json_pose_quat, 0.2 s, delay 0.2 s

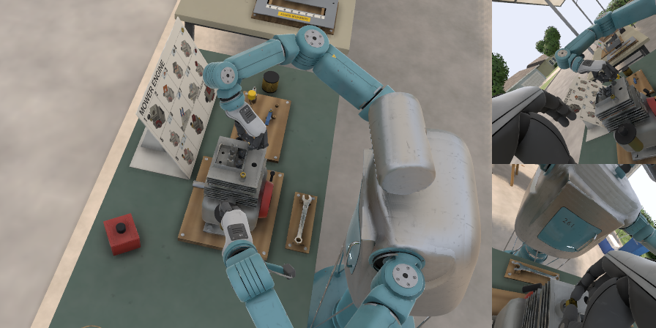R 476 -132 1009, -3 2 -100, -83 55 4, 2, tips 17 34 106, 18 58 108, 7 45 63. L 479 211 1127, 13 -32 -94, -35 87 -34, 82, tips 15 2 125, 21 -96 126, 4 -96 125. Base. Camera 459 779 2169, 1 -59 -81, -99 -14 9
{"right": {"position": [0.476, -0.132, 1.009], "rotation": [0.010, 0.473, -0.881, -0.015], "gripper": 0.002, "thumb": [0.017, 0.034, 0.106], "index": [0.018, 0.058, 0.108], "middle": [0.007, 0.045, 0.063]}, "left": {"position": [0.479, 0.211, 1.127], "rotation": [0.033, -0.187, 0.967, -0.171], "gripper": 0.082, "thumb": [0.015, 0.002, 0.125], "index": [0.021, -0.096, 0.126], "middle": [0.004, -0.096, 0.125]}, "base": [0.000, 0.000, 0.000]}

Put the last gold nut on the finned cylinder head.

{"right": {"position": [0.475, -0.131, 1.006], "gripper": 0.000, "thumb": [0.017, 0.037, 0.104], "index": [0.020, 0.053, 0.106]}}
